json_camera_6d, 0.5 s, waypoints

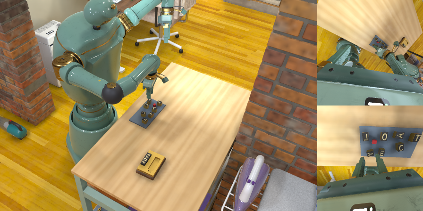R -46 -61 1652, -4 71 70, -27 67 -70, 32. L 43 -347 1613, 0 93 37, -10 37 -92, 110. Base. Camera 1185, 4 -72 -70
{"right": {"position": [-0.046, -0.061, 1.652], "rotation": [0.962, 0.220, -0.164, -0.271, 0.666, -0.695], "gripper": 0.032}, "left": {"position": [0.043, -0.347, 1.613], "rotation": [0.995, 0.037, -0.092, -0.099, 0.370, -0.924], "gripper": 0.110}, "base": [0.000, 0.000, 0.000]}

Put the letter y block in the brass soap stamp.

{"right": {"position": [-0.046, -0.032, 1.679], "rotation": [0.962, 0.218, -0.165, -0.270, 0.666, -0.695], "gripper": 0.032}, "left": {"position": [0.043, -0.347, 1.613], "rotation": [0.995, 0.037, -0.092, -0.099, 0.370, -0.924], "gripper": 0.110}, "base": [0.000, 0.000, 0.000]}
